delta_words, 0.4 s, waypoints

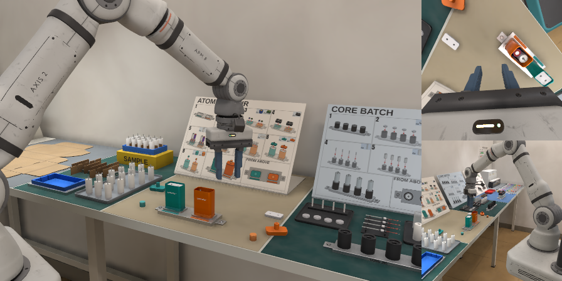R 47 293 936, -1 100 1, -96 0 -29, 39. Base. Camera 1208, 0 21 98, 100 0 0

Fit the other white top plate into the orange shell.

R right 104 down 11 near 9 tipnear 1 ccw 33 tipright 1
